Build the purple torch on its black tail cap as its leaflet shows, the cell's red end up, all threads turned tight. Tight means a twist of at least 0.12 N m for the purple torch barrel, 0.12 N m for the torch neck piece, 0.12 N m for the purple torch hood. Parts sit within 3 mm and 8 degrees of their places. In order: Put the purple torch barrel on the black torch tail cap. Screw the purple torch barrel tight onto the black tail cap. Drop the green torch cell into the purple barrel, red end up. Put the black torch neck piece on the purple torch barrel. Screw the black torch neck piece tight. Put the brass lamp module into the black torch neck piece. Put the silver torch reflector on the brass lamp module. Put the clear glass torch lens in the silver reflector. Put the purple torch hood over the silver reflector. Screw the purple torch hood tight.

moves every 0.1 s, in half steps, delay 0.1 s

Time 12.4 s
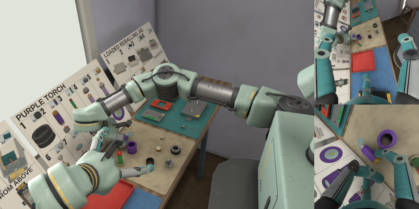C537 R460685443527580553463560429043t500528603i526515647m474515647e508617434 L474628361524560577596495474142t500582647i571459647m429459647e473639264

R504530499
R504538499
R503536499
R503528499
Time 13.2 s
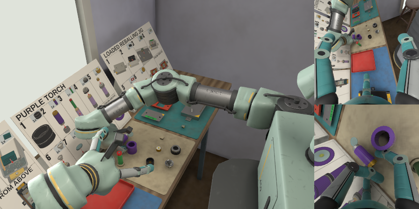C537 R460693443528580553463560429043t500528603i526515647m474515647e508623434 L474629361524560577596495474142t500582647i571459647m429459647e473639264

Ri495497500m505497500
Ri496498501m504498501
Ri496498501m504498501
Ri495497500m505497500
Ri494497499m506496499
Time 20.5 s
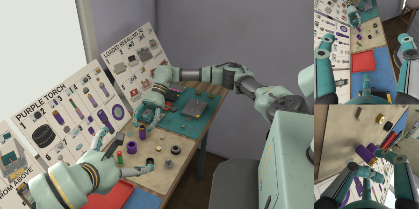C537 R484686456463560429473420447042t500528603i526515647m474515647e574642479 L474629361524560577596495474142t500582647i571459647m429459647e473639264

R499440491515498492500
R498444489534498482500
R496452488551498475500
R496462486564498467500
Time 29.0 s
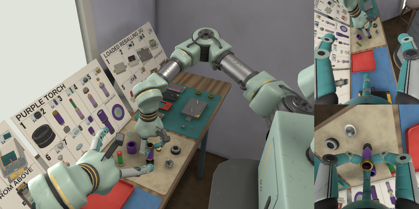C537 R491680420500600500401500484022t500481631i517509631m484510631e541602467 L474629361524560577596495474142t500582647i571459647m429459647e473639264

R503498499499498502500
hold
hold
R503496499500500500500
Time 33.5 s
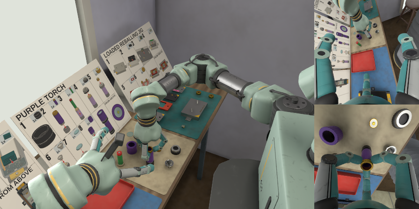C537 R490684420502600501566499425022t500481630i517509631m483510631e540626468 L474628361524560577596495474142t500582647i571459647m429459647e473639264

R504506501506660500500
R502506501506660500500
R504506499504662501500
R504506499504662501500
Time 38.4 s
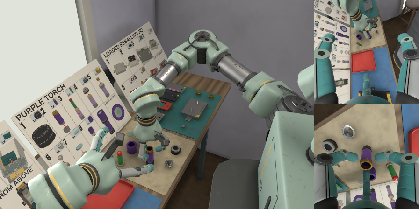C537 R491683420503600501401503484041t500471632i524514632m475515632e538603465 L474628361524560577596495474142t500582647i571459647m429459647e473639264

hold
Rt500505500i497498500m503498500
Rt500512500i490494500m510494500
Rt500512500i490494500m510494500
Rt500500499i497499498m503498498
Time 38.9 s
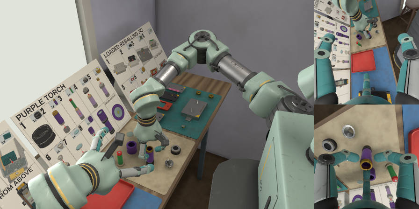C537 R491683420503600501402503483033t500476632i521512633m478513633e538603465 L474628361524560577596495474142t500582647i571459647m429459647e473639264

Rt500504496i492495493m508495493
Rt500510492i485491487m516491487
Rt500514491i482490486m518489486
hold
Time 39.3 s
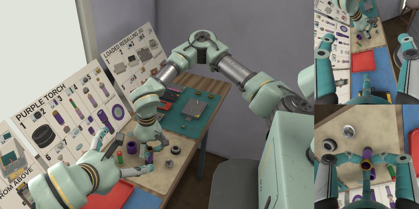C537 R491683420503600501402503483022t500480631i516509630m483510630e538603465 L474629361524560577596495474142t500582647i571459647m429459647e473639264

hold
R497506501
R492514504502506501500
R492514504502546501500
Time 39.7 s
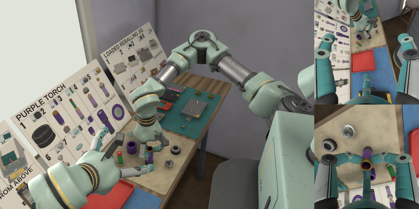C537 R490684420503600501401503483022t500481630i517508630m484510630e538603465 L474628361524560577596495474142t500582647i571459647m429459647e473639264

R495512503504590501500t500513492i480490486m517487486
R499512504504630501500t500514492i479490485m518486484
R501510504506650502500
R503510505506658502500
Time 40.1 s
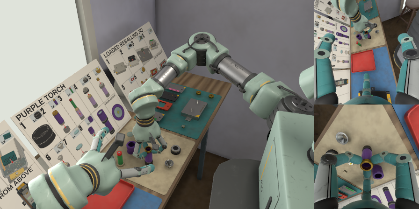C537 R489684420503600501403502525022t500481630i517508630m484511631e537605465 L474628361524560577596495474142t500582647i571459647m429459647e473639264

R505510504506660502500
R505510504506662502500
R505510504506662502500
R507510504506662502500
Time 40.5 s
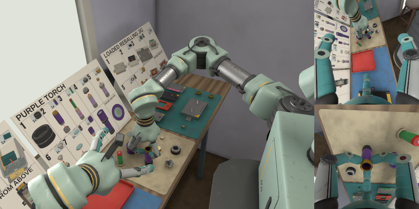C537 R489684420503600501462500593022t500481630i517509630m484511631e538610467 L474628361524560577596495474142t500582647i571459647m429459647e473639264

R507510504506662502500
R508510503506662502500
R508510503506662500500
R508510501506662500500
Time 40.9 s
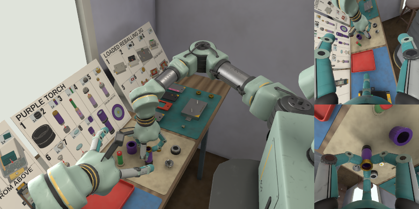C537 R489684420502600501533499594022t500481629i517509630m484511631e539614468 L474628361524560577596495474142t500582647i571459647m429459647e473639264

R508510501506662500500
R508510501506662500500
R508510501504662499500m518485483
R507508498504662499500
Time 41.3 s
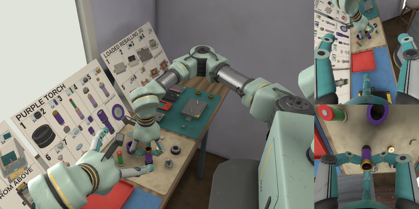C537 R489684420501600501592498539022t500481629i517509630m484511631e539618468 L474628361524560577596495474142t500582647i571459647m429459647e473639264

R507508498504662499500
R505510497504662499500
R505508497504660499500
R505508497504660499500
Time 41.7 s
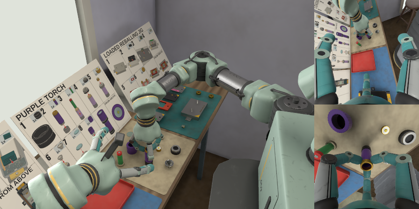C537 R490684420502600501591499458022t500481629i517509630m484511631e539623468 L474628361524560577596495474142t500582647i571459647m429459647e473639264

R503508497504660499500
R503508497504662499500
R503508497504662499500
R503508499504662501500
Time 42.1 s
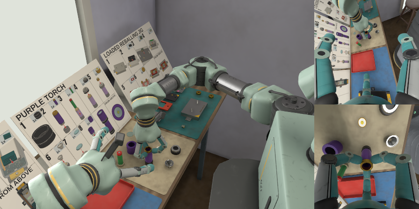C537 R490684420502600502531501405022t500481630i517508630m484510631e539629468 L474628361524560577596495474142t500582647i571459647m429459647e473639264

R503508499504662501500m517484483
R500508500504662501500
R500508500504654501500e496554486
R500508500502616501500
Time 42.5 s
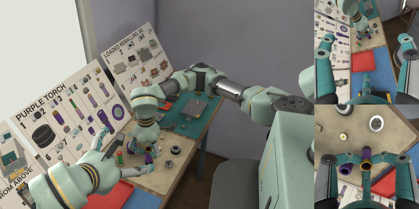C537 R490684420502600502451503413022t500481630i517508630m484510631e539634467 L474628361524560577596495474142t500582647i571459647m429459647e473639264

R501508498502570501500
hold
hold
R502508501
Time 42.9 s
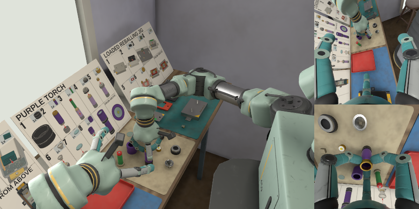C537 R489684420503600502421503439022t500481630i517508630m484510631e539639465 L474628361524560577596495474142t500582647i571459647m429459647e473639264

hold
Rt500511494i484493490m514487488
R500502500t500504498i494497497m505495497
R500496500t500499500i501500500m499500500
R503494499t500498500i502501500m498501500
R504492499500492500500t500497500i503502500m497502500
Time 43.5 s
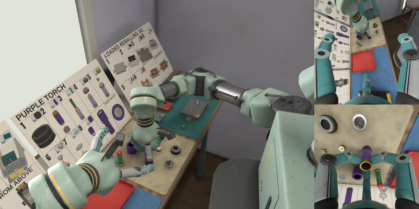C537 R489684420503600502420503440023t500480630i517508631m483510631e539639465 L474628361524560577596495474142t500582647i571459647m429459647e473639264

R504494499498454499500t500496500i503502500m497502500
R504494499498410499500t500493501i506505501m494503501
R503496499496370499500t500495502
R503496499496352499500i504503501m496502501
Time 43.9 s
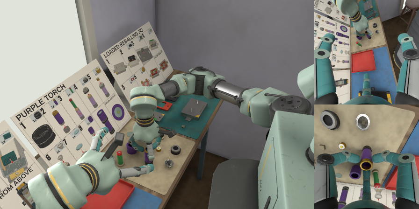C537 R490684420503600502431503427032t500475630i521511631m479512631e539637466 L474628361524560577596495474142t500582647i571459647m429459647e473639264

R501496498494344498500t500499501i502502501
R501496498494342498500
R503496499495340496500m499501501
R503498499495340496500
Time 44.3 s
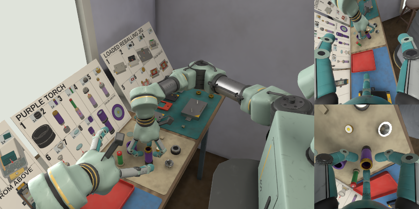C537 R489684420503600502503502400041t500471632i525514632m476514632e539631467 L474628361524560577596495474142t500582647i571459647m429459647e473639264

R502498501496342499500
R502498501494342498500
R502496501494342498500
R503496499494340498500
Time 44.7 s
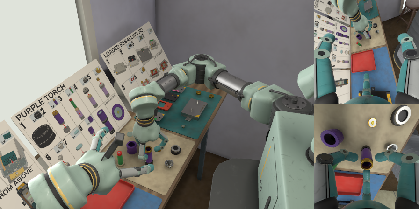C537 R489684420503600502575499434041t500471632i525514632m475515633e539625468 L474628361524560577596495474142t500582647i571459647m429459647e473639264

R503496499494340498500
R503498499496340499500
R503498499496340499500
R503498499496340499500
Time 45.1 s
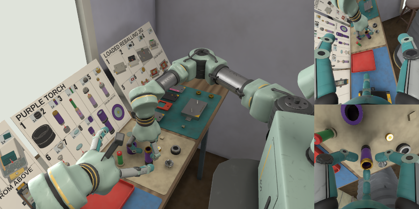C537 R490683420503600501599497512041t500471632i525514632m475515633e539620468 L474628361524560577596495474142t500582647i571459647m429459647e473639264

R501496498494340498500
R501496498494342498500
R501496498494342498500
R503498499496342499500
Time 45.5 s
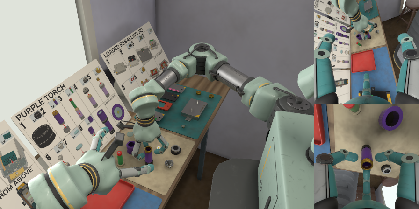C537 R490684420503600502558497581041t500471632i525514632m475515633e538615467 L474628361524560577596495474142t500582647i571459647m429459647e473639264

R503498499497340497500
R503498499497340497500
R501496498495340496500
R502496501494340498500
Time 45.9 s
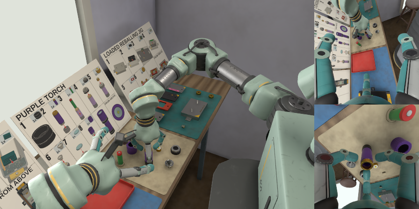C537 R490684420503600502480499598041t500471632i525514632m475515633e538611467 L474628361524560577596495474142t500582647i571459647m429459647e473639264

R503496499494340498500
R502498501494340498500
R503498499494340498500
R501498498496348499500
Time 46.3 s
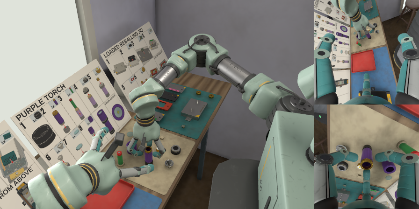C537 R490683420503600501414502551041t500471632i525514632m475515633e538607466 L474628361524560577596495474142t500582647i571459647m429459647e473639264

R501498498496386499500
R503498499
hold
hold
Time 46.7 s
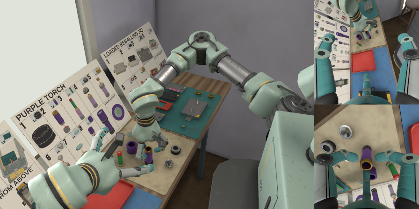C537 R489684420503600501401503487041t500471632i525514632m475515633e537604465 L474628361524560577596495474142t500582647i571459647m429459647e473639264

hold
hold
Rt500505501i497498501m504498500
Rt500512501i490494501m511494500
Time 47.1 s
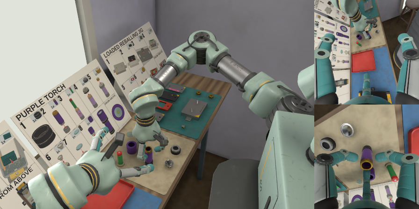C537 R490684420503600501402503483041t500472632i525514632m475515633e537604465 L474628361524560577596495474142t500582647i571459647m429459647e473639264

Ri490494500m510494500
Rt500501499i497498498m503498498
Rt500505495i491494492m510494492
Rt500513490i482490485m518489484
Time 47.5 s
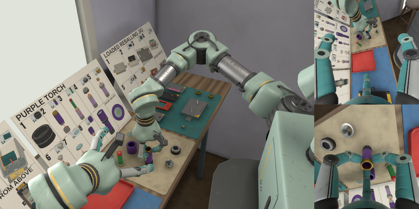C537 R490684420503600501401503483025t500480633i518510632m482510633e537604465 L474628361524560577596495474142t500582647i571459647m429459647e473639264

Rt500517489i479488483m521487482
Ri479489484m520488483
Rt500515490
hold
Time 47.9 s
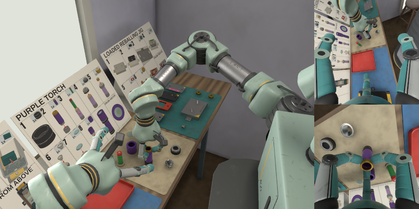C537 R490684420503600501401503483022t500482631i517509631m484510631e537604465 L474628361524560577596495474142t500582647i571459647m429459647e473639264

Rm520487483
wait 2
R502506501
R502514501502506501500
R502516501502546501500
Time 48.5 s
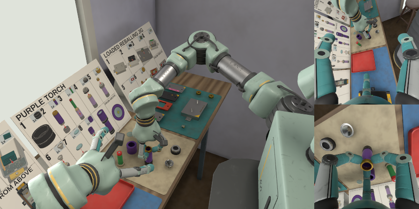C537 R490684420503600501401503483022t500482631i517509631m484510631e537604465 L474628361524560577596495474142t500582647i571459647m429459647e473639264

R502510501504590501500
R502510501504630501500
R502510501504650501500
R502510501504658501500
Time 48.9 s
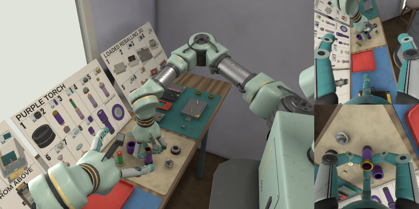C537 R489684420502600502403502525022t500482631i517509631m484510631e537606466 L474628361524560577596495474142t500582647i571459647m429459647e473639264

R504510501506660502500
R504510501506662502500
R504510501506662502500
R504510501506662502500
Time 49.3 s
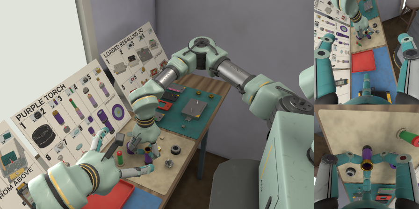C537 R489684420502600501453500588022t500482630i517509631m484510631e538610466 L474628361524560577596495474142t500582647i571459647m429459647e473639264

R504510501506662502500i478490484m519486483
R504510501506662502500
R504510501506662502500
R506508502504662501500
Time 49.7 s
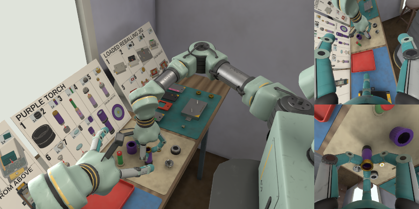C537 R489685420502600501533498594022t500482630i517509631m484510631e538614467 L474628361524560577596495474142t500582647i571459647m429459647e473639264

R504508501504660501500
R506508502504660499500
R504508499504662499500
R504508499504662499500
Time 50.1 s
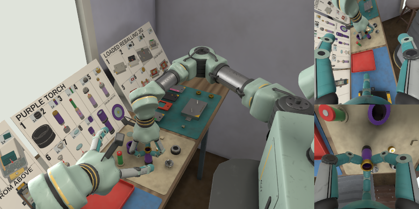C537 R489685420502600501592498539022t500482630i517509631m484510631e539619468 L474628361524560577596495474142t500582647i571459647m429459647e473639264

R504508499506662500500
R504508499506662500500
R504508499506662500500
R504508499504662501500
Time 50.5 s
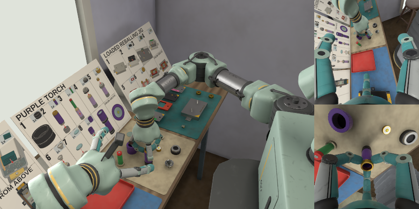C537 R489685420502600502591499458022t500482630i517509631m484510631e539624468 L474628361524560577596495474142t500582647i571459647m429459647e473639264

R504508499504660501500
R504508501504660501500
R504508501504660501500
R504508499504662499500
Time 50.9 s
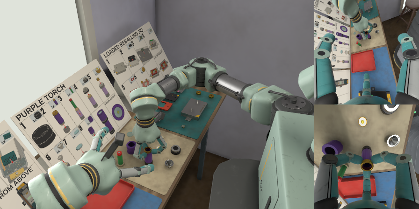C537 R489685420502600501531501405022t500482630i517509631m484510631e539629468 L474628361524560577596495474142t500582647i571459647m429459647e473639264

R504508499504662499500
R504508499504662499500
R504508499504654501500t500514491i478491483m519485483
R504508499504616501500
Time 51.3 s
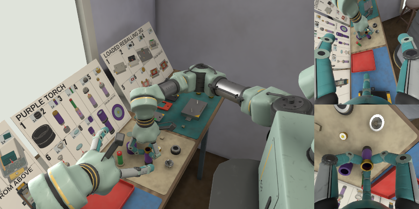C537 R489685420503600501451502413022t500482630i517509631m484510631e539635467 L474628361524560577596495474142t500582647i571459647m429459647e473639264

hold
hold
hold
hold
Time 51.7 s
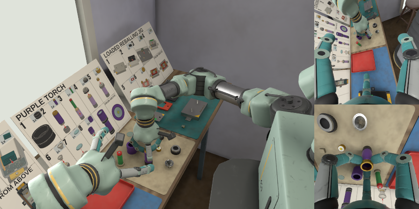C537 R489685420502600502421503439022t500482630i517509631m484510631e539639466 L474628361524560577596495474142t500582647i571459647m429459647e473639264

hold
R502502501t500511494i482493489m515488488
R503496499t500504498i493497497m506495497
R503494499t500499500i501500500m500500501
R503492499500494500500t500498500i502501500m498501500
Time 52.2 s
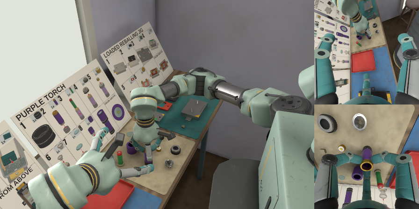C537 R489685420503600502420503439022t500481631i517509631m484510631e539639466 L474628361524560577596495474142t500582647i571459647m429459647e473639264

R503492497498458499500t500497500i503502500m497502500
R503492499498414499500t500496500i503502500m496502500
R503494499496376499500t500493501i506504501m493504501
R503496499497358497500t500494501i505503501m494503501e495470503
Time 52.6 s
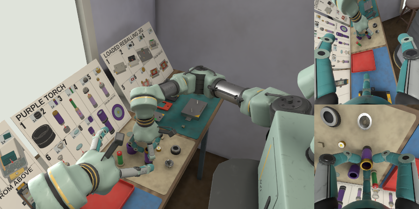C537 R489684420503600502437503423030t500477631i521511631m480512631e539637466 L474628361524560577596495474142t500582647i571459647m429459647e473639264

R503496499497352497500i503503501
R501498498495350496500
R501496498494348498500
R501496498494348498500
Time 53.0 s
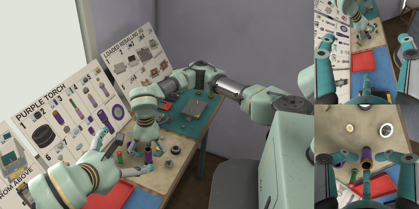C537 R489684420503600502508502400041t500472632i524514632m475514632e539632467 L474628361524560577596495474142t500582647i571459647m429459647e473639264

R503496499494348498500
R503498499496348499500
R503498499496348499500
R503498499496348499500
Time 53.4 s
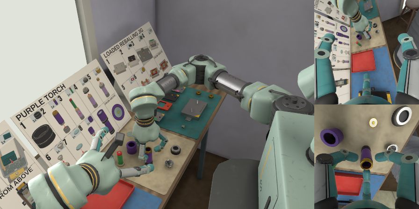C537 R489684420503600502577499436041t500472632i524514632m475514632e539627468 L474628361524560577596495474142t500582647i571459647m429459647e473639264

R503498499494348498500
R502498501494348498500
R502496501494348498500
R502496501496354499500
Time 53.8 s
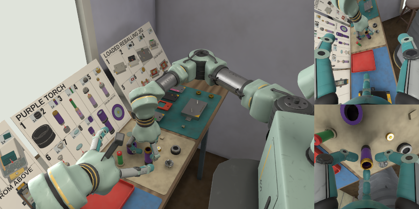C537 R489684420503600501600497509041t500472632i524514632m475514632e539621468 L474628361524560577596495474142t500582647i571459647m429459647e473639264

R503496499496392499500
R501496498498434499500
hold
hold
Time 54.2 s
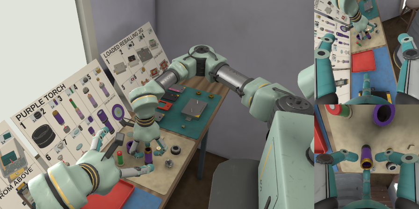C537 R489684420503600501579497561041t500472632i524514632m475514632e538617468 L474628361524560577596495474142t500582647i571459647m429459647e473639264

R503498499
hold
Rt500505500i497498500m503498500
Rt500513500i490494500m510494500
Ri490494500m510494500
